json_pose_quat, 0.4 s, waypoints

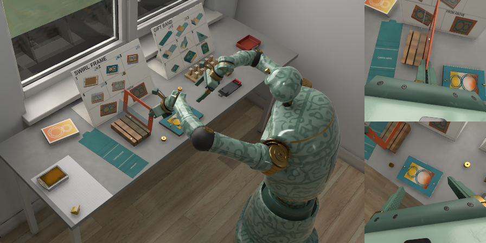R 595 -97 163, 48 24 -85, 44 -90 0, 110. L 724 147 155, 60 -11 -79, -30 -95 -9, 2. Base. Camera 135 1413 1542, 23 -66 -71, -91 -41 9
{"right": {"position": [0.595, -0.097, 0.163], "rotation": [0.063, -0.936, -0.218, -0.270], "gripper": 0.110}, "left": {"position": [0.724, 0.147, 0.155], "rotation": [0.007, 0.934, -0.157, 0.321], "gripper": 0.002}, "base": [0.000, 0.000, 0.000]}

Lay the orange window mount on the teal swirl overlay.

{"right": {"rotation": [0.064, -0.935, -0.219, -0.271]}, "left": {"position": [0.723, 0.148, 0.287], "rotation": [0.013, 0.932, -0.160, 0.324], "gripper": 0.000}}
